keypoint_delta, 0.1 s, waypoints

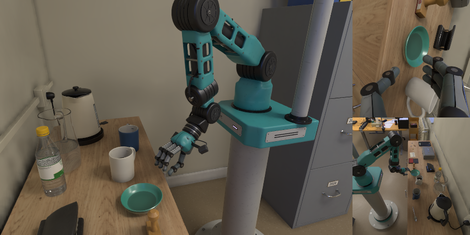R -26 413 612, -57 64 -51, -48 -77 -43, 38, tips 0 -27 121, 19 26 123, 0 26 123, -19 26 123. Camera 489, 0 37 93, 100 -1 0

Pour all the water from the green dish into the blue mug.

R501506501502504501498496497t500499500i500501500m500501500r500501500
